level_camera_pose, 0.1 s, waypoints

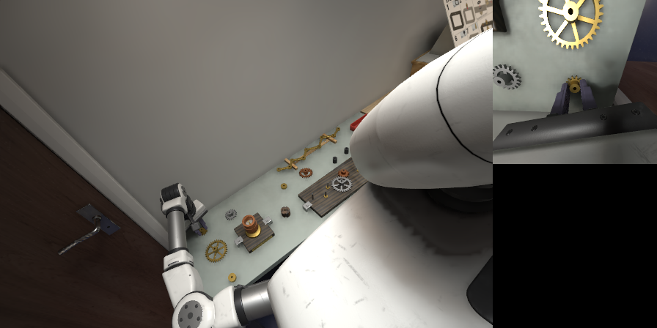R -372 725 441, 0 100 0, -68 0 -73, 21. Base. Camera 746, -18 68 71, 97 26 0
R407681360500600500432500427021 B500500500

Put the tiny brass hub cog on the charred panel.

R407681360501600500432501427000
